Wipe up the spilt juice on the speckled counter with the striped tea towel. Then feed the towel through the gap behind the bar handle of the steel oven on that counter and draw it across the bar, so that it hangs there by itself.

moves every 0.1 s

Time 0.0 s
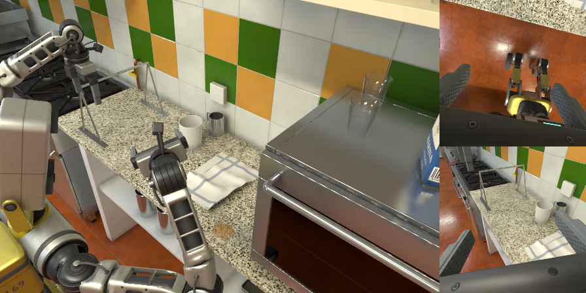C537 R458633431470526592590477536110e492683353 L391639499501600500573499432110e335618470

hold
R502503503499501501500
R505508509498504501495
R509517519496508502500
R515525529493512504496
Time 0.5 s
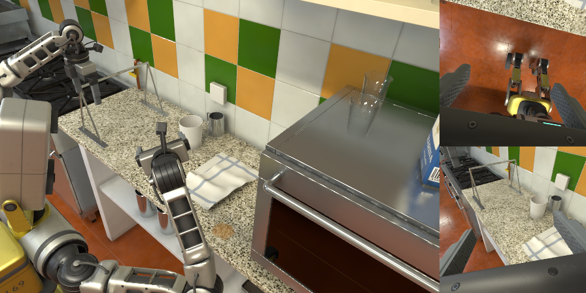C537 R461638437478530593594481529101e492684353 L391638499501600500573499432110e335618470

R519532536491515505500
R521537540490518505496
R522539542489519506500
R523539542489519506496
R523539541490519506500
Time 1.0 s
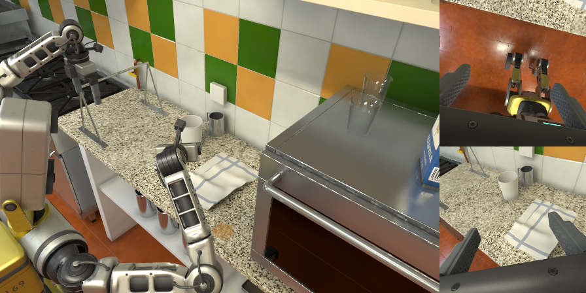C537 R473659459504547588600494498093e492684363 L391639499500600500573499432110e335618470

R522540540490519506496
R521541539490518505500
R521543538490518505496
R520544537490518505500
R519544536490517505496
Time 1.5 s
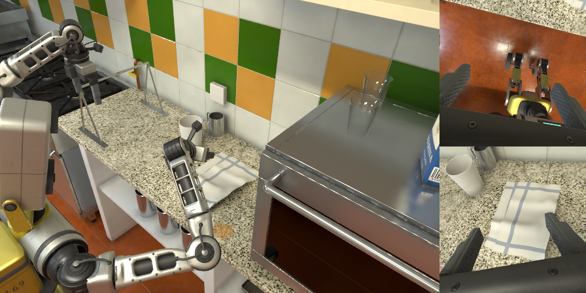C537 R485683481526564572594501465081e490685381 L391639499500600500573499432110e335618470

R519544536491517505500
R519545535491517505497
R518545534491516505500
R518544534491516505500
R516543530493514504500
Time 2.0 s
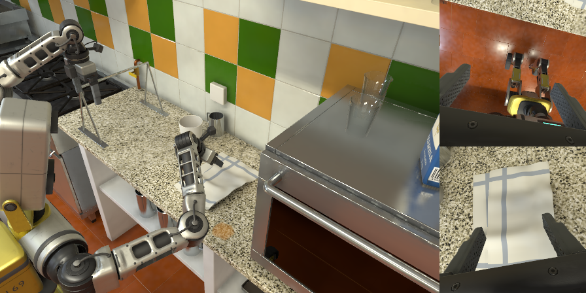C537 R495707500538578550579501438078e481688403 L391639499500600500573499432110e335618470

R513541525495510502500
R511539519497506501500
R508536514499503501497
R507534511500501501497
R506531510500500500500
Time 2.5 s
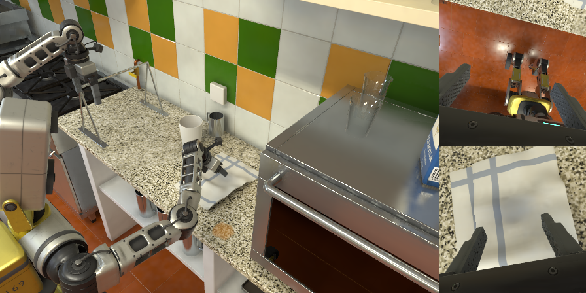C537 R500727509540581543573500432075e473693413 L391638499500600500573499432110e335618470

R505524507
R503516504
R501509502
hold
hold
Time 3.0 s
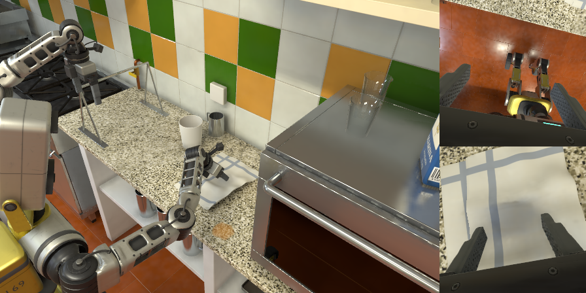C537 R501734510540581543574500432075e471696415 L391639499500600500573499432110e335618470

hold
R501501500
R500503501
R499505501
R499506501
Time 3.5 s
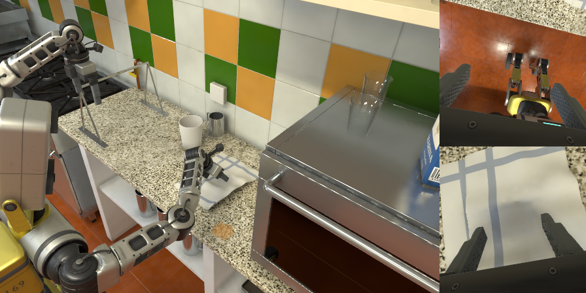C537 R501735511540581543574500432075e470697415 L391639499500600500573499432110e335618470

R500506500
R500505500
R500505500
R500506500
R500506500
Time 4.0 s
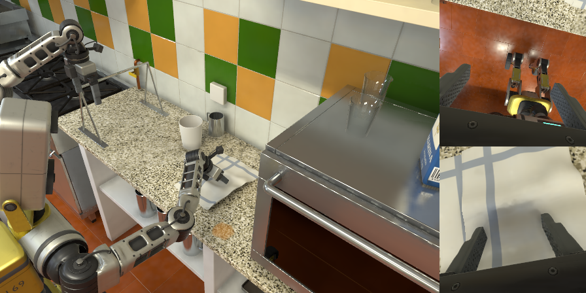C537 R501738511540581543574500432075e470698415 L391639499500600500573499432110e335618470

R500505500
R500505500
R500506500
R500506500
R500505500
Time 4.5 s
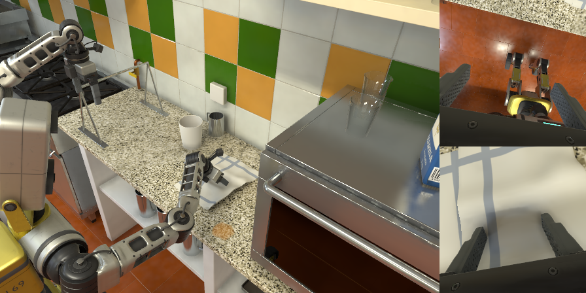C537 R501741511540581543574500432075e470700415 L391638499501600500573499432110e335618470

R500507500
R500500500500500500500
hold
hold
hold
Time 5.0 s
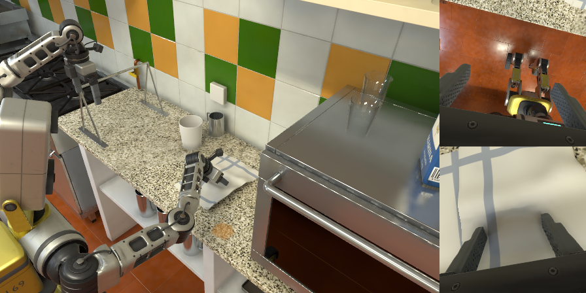C537 R501741511540581544573500432075e470700415 L391638499501600500573499432110e335618470

R500501500
hold
hold
R500501500500500500490
R500502500500500500490
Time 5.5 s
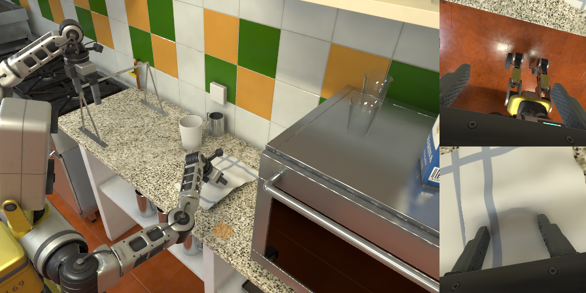C537 R501741511540580544574500432065e470700415 L391638499501600500573499432110e335618470

R500502500500500500490
R501503500500500500490
R501504500500500500490
R501504500500500500490
R500504500499500500490
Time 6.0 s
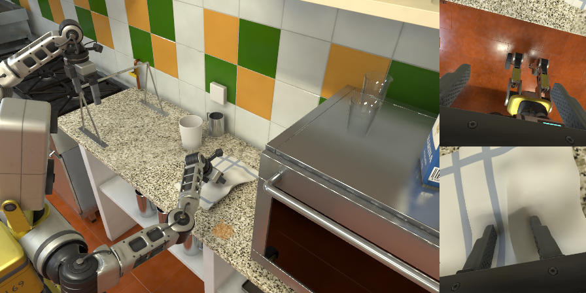C537 R501741511541580544574500432038e470700415 L391638499501600500573499432110e335618470

R500505500499500501490
R500505500500500501490
R501505499500500500490
R501505499500500500490
R500505500499500500490
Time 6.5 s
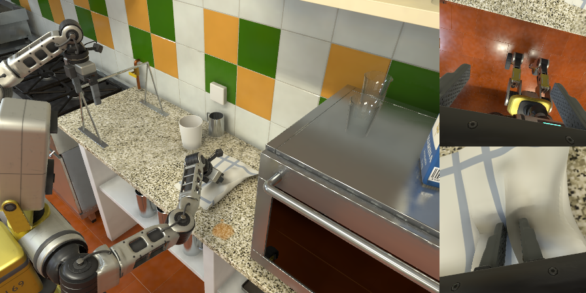C537 R501741511541580545574500432019e470700415 L391638499501600500573499432110e335618470

R500505500499500500490
R500505500500500500491
R500505500500501501495
R500505500499501501495
hold
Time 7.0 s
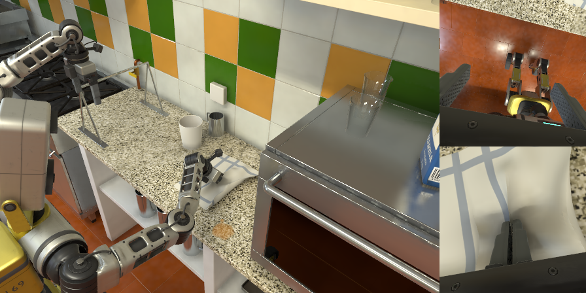C537 R501741511541579544573500432002e470700415 L391638499501600500573499432110e335618470

hold
hold
hold
R501499497500500500500
R501495494
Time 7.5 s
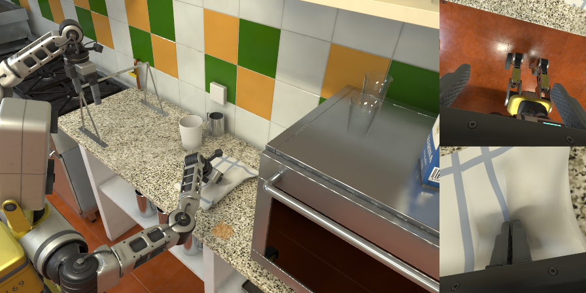C537 R501740510541579544573500432002e471700414 L391639499501600499573499432110e335618470

R501485489
R500475485
R500471480500500501500
R501473476
R499480469
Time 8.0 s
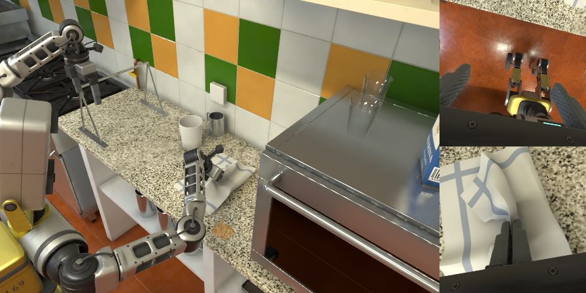C537 R501727499541580545573501432002e479697405 L391639499500600499573499432110e335618470

R497488463499501501500
R496495458498502501500
R495501454498502501500
R494504452499502502500
R495505453499502502500
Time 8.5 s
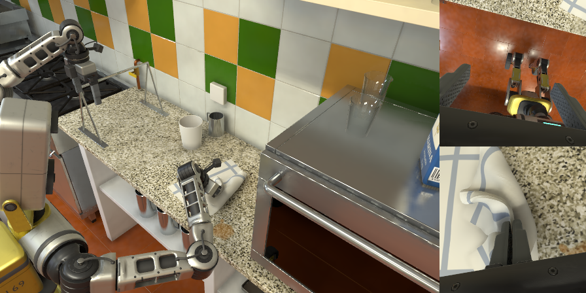C537 R498726475541581542571501430002e488699385 L391638499500600499573499432110e335618470

R496509457
R497513464498501501500
R498518471
R499522477
R501522481
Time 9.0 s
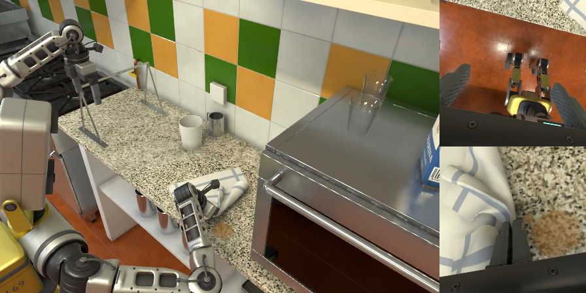C537 R497735458541582540570500429002e491702367 L391638499501600499573499432110e335618470

R501520484
R500515489
R500509493
R500505497
R500502499
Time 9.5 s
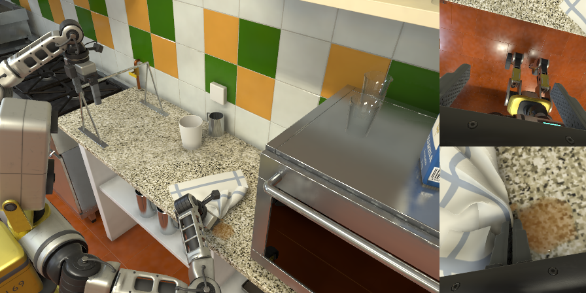C537 R497741453541582540570500429002e490704361 L391639499500600500573499432110e335618470

hold
hold
hold
hold
hold
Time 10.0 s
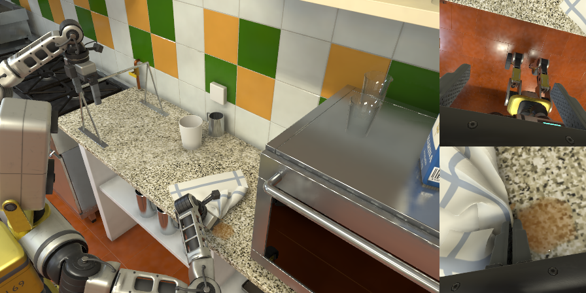C537 R497740453541582540570500429002e490704361 L391639499500600500573499432110e335618470

R501501500
R503503499
R507504496500501500500
R512504492
R516504488
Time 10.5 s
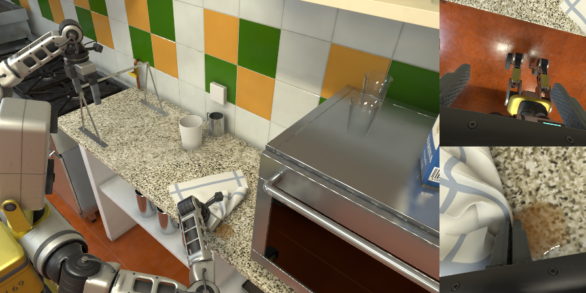C537 R501741451541582541570500429002e490704359 L391638499501600500573499432110e335618470

R519504483
R522504480
R523504479
R523505480
R522505482
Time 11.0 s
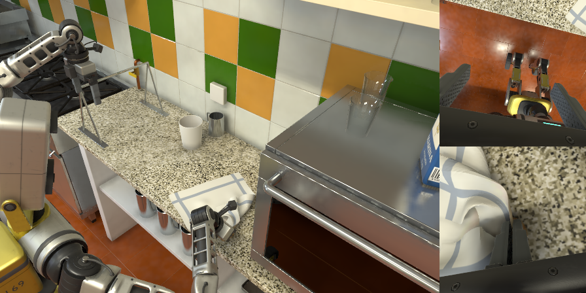C537 R512741441541582541570501429003e489702348 L391638499501600499573499432110e335618470

R521504490
R518505500
R508505511
R496504517
R486504520
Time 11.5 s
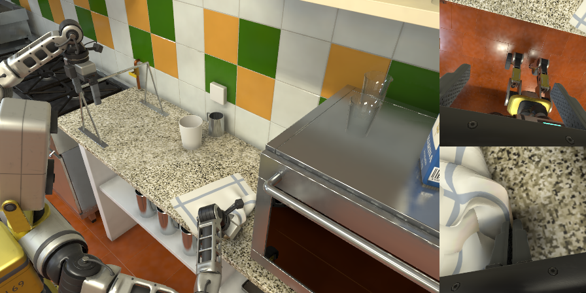C537 R516741445541582540570500428002e489702350 L391638499501600500573499432110e335618470

R480504521
R477504521
R476504520
R477504514
R477504506
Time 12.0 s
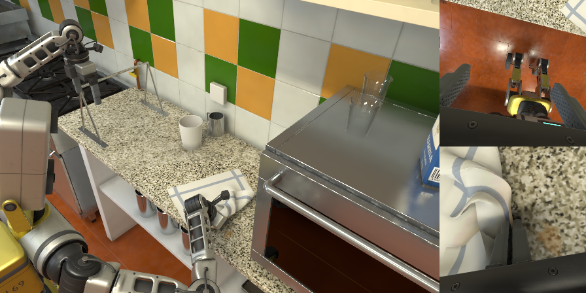C537 R505741454542582540569500428002e490705360 L391639499500600500573499432110e335618470

R478504495
R480504485
R490504480
R501504478
R511505478
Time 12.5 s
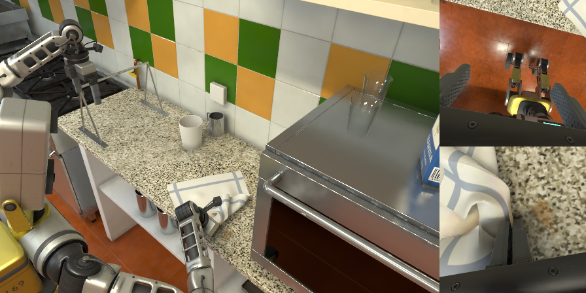C537 R500741446541581541570500428002e489705354 L391639499501600499573499432110e335618470

R518505479
R522505479
R523505478
R522505482
R522505490
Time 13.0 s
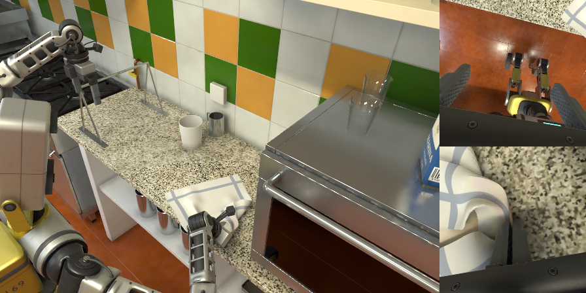C537 R510741436541582541570501429002e488701342 L391638499501600500573499432110e335618470

R516504501
R508504511
R497504518
R486504520
R479504521
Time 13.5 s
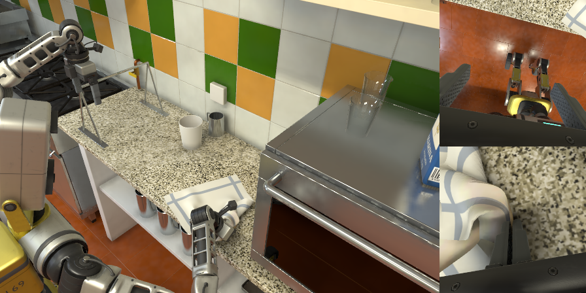C537 R510741443542582540569500428002e489703348 L391638499501600500573499432110e335618470

R477504521
R478504521
R478504521
R481504518
R486504512
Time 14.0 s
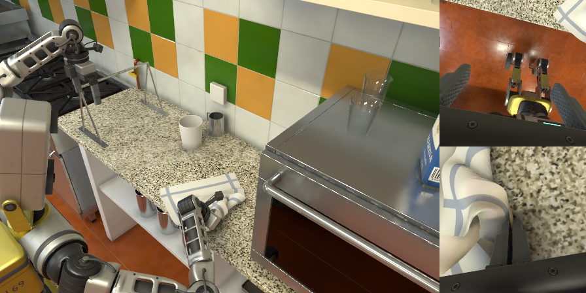C537 R500741453542582540569500428002e489707360 L391638499501600500573499432110e335618470

R492504507
hold
hold
hold
hold
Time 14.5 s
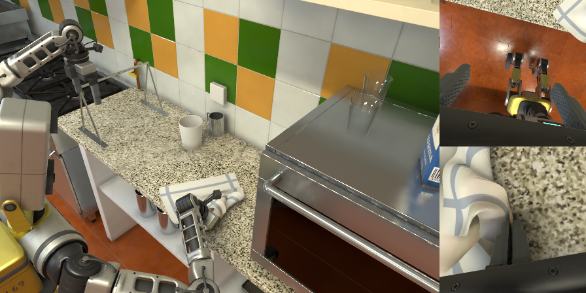C537 R499741454542582540569500428002e489707362 L391638499501600500573499432110e335618470

R498501501 L500498501
R498495501e500492500 L500492501e500491500
R499486501e500483499 L501484500e499482500
R500478500e500478499 L500477499e500478500
R500474500e500478500 L500474500e504478498
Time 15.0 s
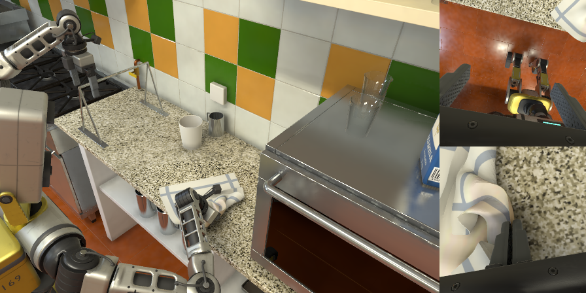C537 R498734454541582540570500428002e489701362 L391630499501600500573499432110e335612470

R500475500e500478500 L500476501e504478496
R500479500e500479499 L500479500e501479499
R500480500e500479499 L500480499e499479500
R500479500e500479499 L500480500e500479500
R500479500e500480499 L500479500e500479499
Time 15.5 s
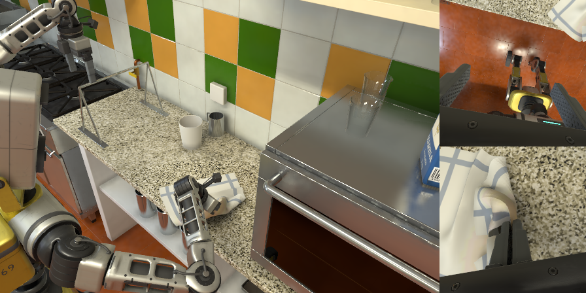C537 R498721454541582540570500428002e490689362 L391618499500600499573499432110e336600469

R500480500e500480499 L500480500e500480500
R500482500e500481499 L500482500e498482503
R500487500e499483498 L500487500e495482504
R500494500e499490498 L500494500e496489502
hold
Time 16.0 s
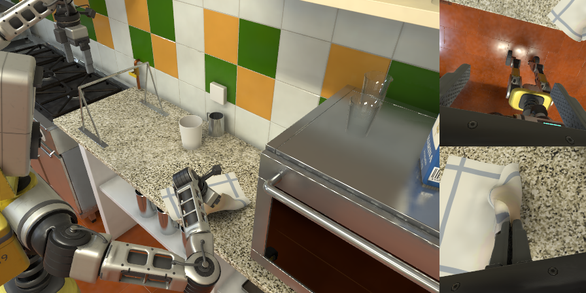C537 R498714454541582540570500428002e489680362 L391611499501600500573499432110e335590470

hold
hold
L500500500
hold
hold
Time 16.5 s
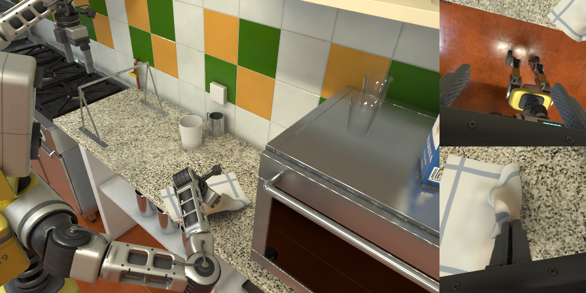C537 R498714454541582540570500428002e489680362 L391611499501600500573499432110e335591470

hold
hold
hold
R499495499501501501500
R498488499503502501500
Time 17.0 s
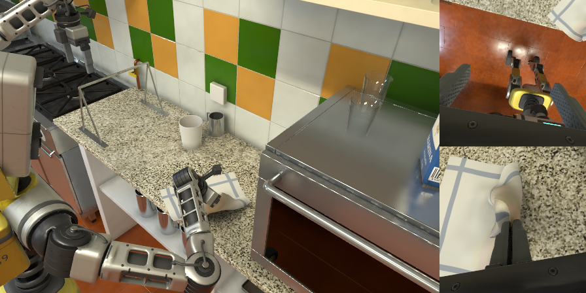C537 R498713454541582540569502428002e489680362 L391611499500600499573499432110e335591470

R498478497505503502500
R497469496506505503500
R494458495508507505500
R493450494509509506500
R493445494510509506500
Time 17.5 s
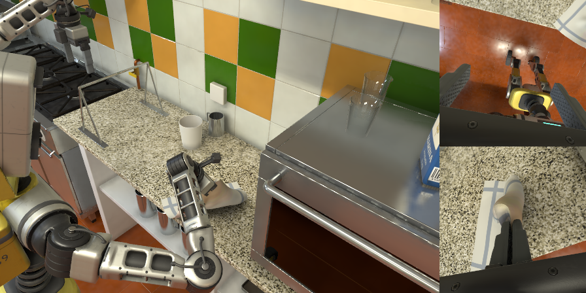C537 R495691451540579547559518421002e491674360 L391611499500600499573499432110e335591470

R493443494511509506500
R493442493511510506500
R493442493511510507500
R493442494512509507500e502477508
R494443493512510506500e502476507
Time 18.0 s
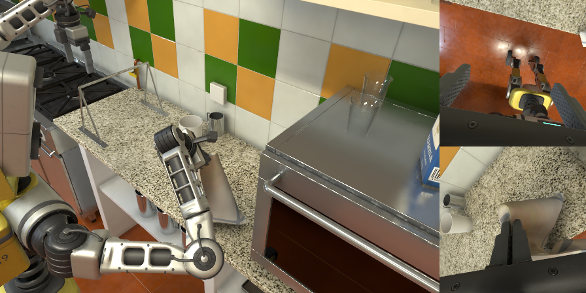C537 R491659447540572557540542419002e492664363 L391611499500600499573499432110e335591470

R495443491512510505500e500471503
R497444489512510505500e500470498
R502446484514511504500e498470488
R507449479515512503500e497475482
R512452472517512501500e497486480
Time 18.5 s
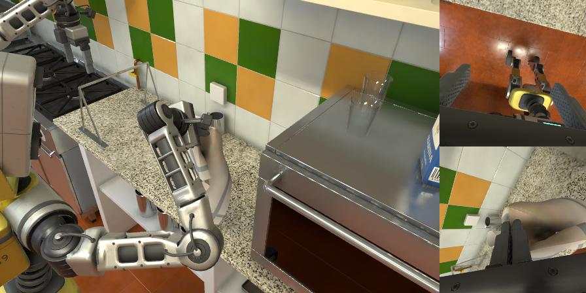C537 R492629438548559565519565427002e492648360 L391611499501600500573499432110e335591470

R516454468518513499500
R520455465519514499500
R521456463520515498500
R521456462520515498500
R520455462519514498500
